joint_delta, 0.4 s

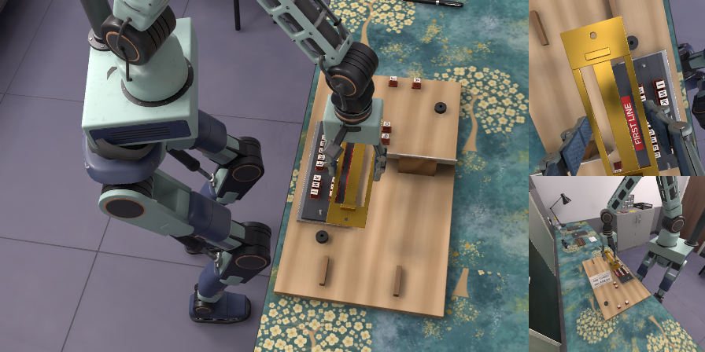R joints 32 24 1 115 0 41 -106, 405 -228 146, 1 0 -100, -96 27 -1, 71. Torso joints 324. Camera 319 -952 1270, -6 54 -84, 99 -5 -11

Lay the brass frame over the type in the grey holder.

R459477510632493398550489
